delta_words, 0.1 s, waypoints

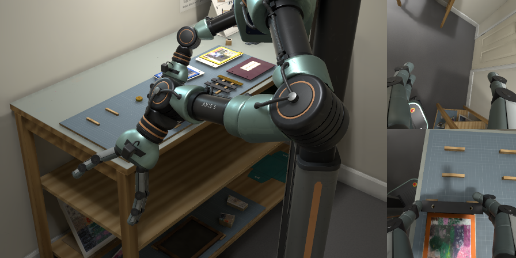R -87 942 1646, -34 84 -42, -82 -4 58, 97, tips 0 -61 146, 12 45 147, -12 62 146. L -166 726 907, -56 77 -29, -79 -40 47, 126, tips 0 75 145, 12 -74 147, -12 -74 147. Base. Camera 1008, 1 53 85, 100 -1 0

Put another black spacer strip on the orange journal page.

R down 8 close 15t500510502i500500500m500483501 L right 0 tipaway 0 B500500500
